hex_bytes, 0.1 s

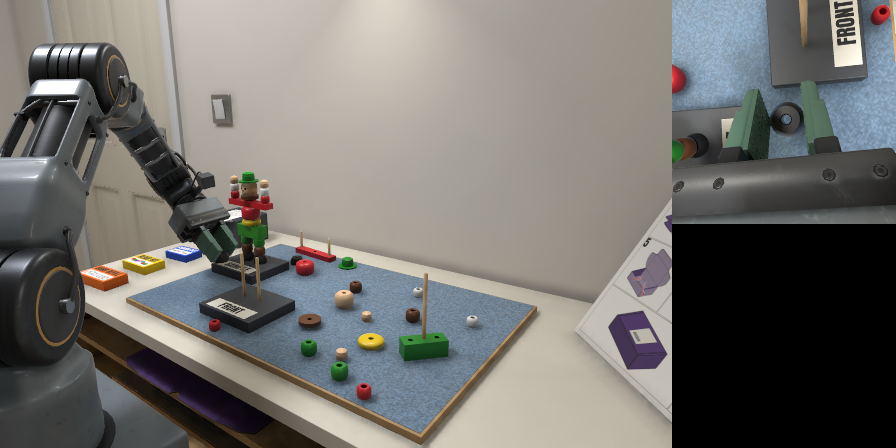R -223 281 864, 60 67 -42, -58 0 -82, 29. Base. Camera 382, -1 26 96, 100 2 0

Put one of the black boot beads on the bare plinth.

8E38368377D2816826BAD800800800
